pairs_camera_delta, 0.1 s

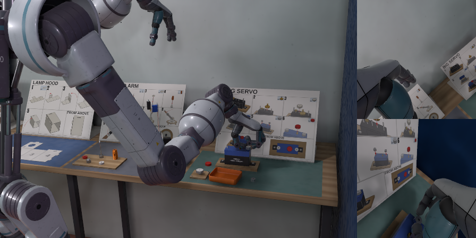R 281 121 1620, 4 95 31, 99 1 -16, 9, tips 24 37 133, 26 79 135, 9 54 93. L -63 -320 1623, 5 95 31, -52 29 -80, 119, tips 21 14 152, 30 -130 154, 6 -130 154. Base. Camera 704, -5 -95 -31

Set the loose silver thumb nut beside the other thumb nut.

R: position x=+0 y=+0 z=+0 rotation rx=-0.2 ry=+0.0 rz=+0.0 grip=-4 thumb thumb_x=+0 thumb_y=+4 thumb_z=+0 index index_x=+0 index_y=-3 index_z=+0 middle middle_x=+0 middle_y=+0 middle_z=+0 | L: position x=+0 y=+0 z=+1 rotation rx=-0.1 ry=+0.0 rz=+0.0 | base forward=+0 left=+0 turn_left=+0.0
